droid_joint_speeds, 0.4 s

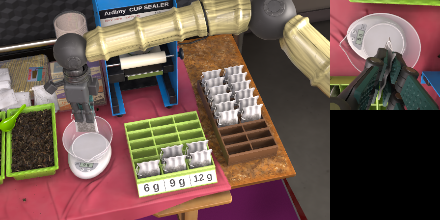R joints 112 20 62 67 117 82 15, 920 -102 164, 0 -1 -100, 42 -91 0, 6. Torso joints 423. Base. Camera 235 640 1274, 34 -58 -74, -87 -48 -2

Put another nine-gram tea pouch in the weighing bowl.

[-0.01, 0.02, -0.01, 0.03, -0.01, -0.03, 0.00, 0.96, 0.000, 0.000, 0.000, 0.000]
